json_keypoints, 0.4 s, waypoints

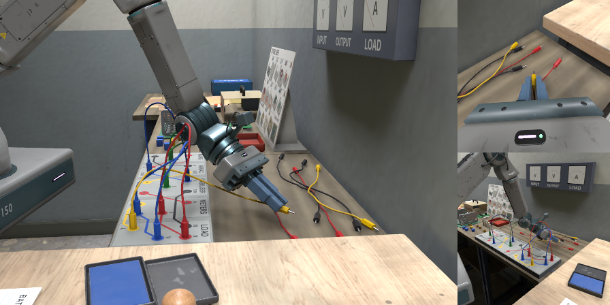R 673 0 39, 74 -33 -59, -40 -91 0, 10. Base. Camera 695 -800 354, -14 96 -26, 99 14 -1
{"arm": {"points": [584.8, 38.9, 110.1, 679.1, 13.5, 38.8, 667.0, -13.8, 38.8]}, "base": [0.0, 0.0, 0.000]}

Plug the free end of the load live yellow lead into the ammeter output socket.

{"arm": {"points": [611.6, 73.9, 127.0, 680.5, 11.7, 50.3, 665.6, -1.6, 50.3]}}
